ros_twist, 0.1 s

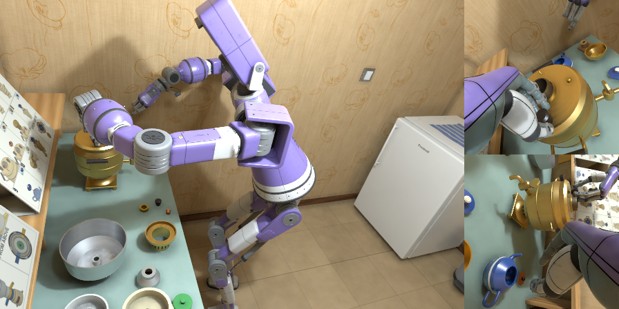R 511 -309 202, 63 -17 -76, 25 97 -1, 14, tips 15 26 124, 15 67 125, 6 44 75, -10 41 66. L 588 20 245, -1 0 -100, -37 93 0, 21, tips 16 -28 125, 24 -64 125, 5 -64 126, -10 -43 55. Base. Camera 267 1000 909, -14 -82 -56, -99 6 16

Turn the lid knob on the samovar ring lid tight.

right_twist: {linear: {x: 0.000, y: 0.000, z: 0.000}, angular: {x: 0.00, y: 0.00, z: 0.00}}
right_gripper: {position: 0.014}
right_thumb: {thumb_x: 0.000, thumb_y: 0.000, thumb_z: 0.000}
right_index: {index_x: 0.000, index_y: 0.000, index_z: 0.000}
right_middle: {middle_x: 0.000, middle_y: 0.000, middle_z: 0.000}
right_ring: {ring_x: 0.000, ring_y: 0.000, ring_z: 0.000}
left_twist: {linear: {x: 0.000, y: 0.000, z: 0.000}, angular: {x: 0.00, y: -0.01, z: 1.53}}
left_gripper: {position: 0.027}
left_thumb: {thumb_x: 0.000, thumb_y: 0.022, thumb_z: 0.000}
left_index: {index_x: 0.002, index_y: -0.040, index_z: 0.000}
left_middle: {middle_x: 0.000, middle_y: -0.041, middle_z: 0.000}
left_ring: {ring_x: 0.000, ring_y: 0.000, ring_z: 0.000}
cmd_vel: {linear: {x: 0.000, y: 0.000}, angular: {z: 0.00}}
